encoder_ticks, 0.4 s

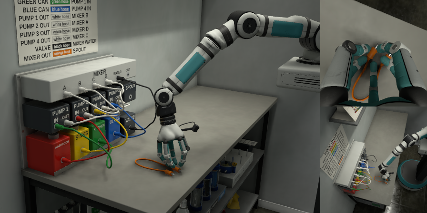R joints -47 76 61 21 53 -22, 438 504 35, -30 10 -95, 57 81 -10, 33, tips 0 -24 147, 23 -7 146, 14 20 146, -14 20 147, -23 -7 147. Torso joints 878. Base. Camera -110 1666 641, 45 -84 -29, -88 -48 3
1518,2913,2738,2286,2655,1803,33,0,-24,147,23,-7,146,14,20,146,-14,20,147,-23,-7,147,878,0,0,2048

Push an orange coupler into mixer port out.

1519,2956,2702,2288,2647,1801,33,0,-25,147,23,-7,147,14,20,147,-15,20,147,-23,-7,147,878,0,0,2048
